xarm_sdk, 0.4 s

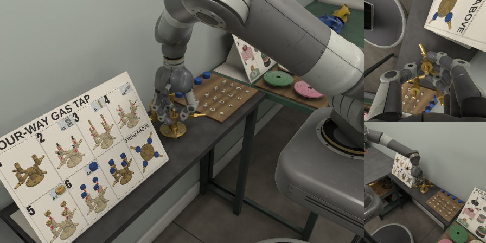R 542 23 111, 0 0 -100, 94 33 0, 23, tips 0 -20 175, 30 11 175, 0 26 178, -30 10 175. Base. Camera 8 666 727, 49 -62 -61, -79 -62 0
arm.set_servo_cartesian([542.1, 23.5, 111.3, -179.8, -0.1, 109.2])
arm.set_gripper_position(127)
arm.move_thumb(0.0, -20.4, 175.5)
arm.move_index(30.3, 10.7, 174.6)
arm.move_middle(0.0, 25.8, 178.5)
arm.move_ring(-30.3, 10.5, 174.6)
base.move(0.0, 0.0, 0.0)

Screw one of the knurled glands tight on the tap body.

arm.set_servo_cartesian([542.2, 25.3, 111.2, -179.7, -0.1, 104.7])
arm.set_gripper_position(43)
arm.move_thumb(0.0, -5.4, 169.5)
arm.move_index(30.3, 11.0, 174.7)
arm.move_middle(0.0, 5.2, 171.5)
arm.move_ring(-30.3, 10.1, 174.5)
